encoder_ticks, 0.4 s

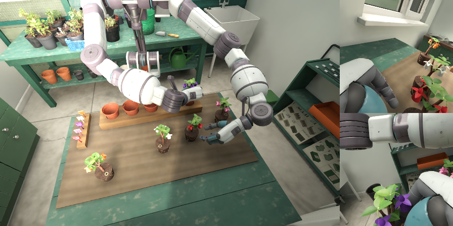R joints 77 -7 -84 56 128 -78 -26, 487 349 144, -76 -8 -64, -11 99 1, 0, tips 21 43 153, 24 69 155, 9 56 79. L joints 63 49 -54 50 128 -77 -29, 733 411 102, -38 -66 -64, -87 49 1, 22, tips 21 -28 153, 22 -87 155, 9 -54 93. Torso joints 559. Base. Camera 1141 252 733, -64 -2 -76, -1 100 -1
2930,1971,1092,2684,3499,1157,1752,0,21,43,153,24,69,155,9,56,79,2768,2611,1429,2615,3508,1172,1714,22,21,-28,153,22,-87,155,9,-54,93,559,0,0,2048

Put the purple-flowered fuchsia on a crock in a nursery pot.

2922,1975,1087,2689,3488,1177,1767,0,23,51,150,26,61,152,9,56,79,2768,2611,1429,2615,3508,1172,1714,22,21,-28,153,22,-87,155,9,-55,93,559,0,0,2048
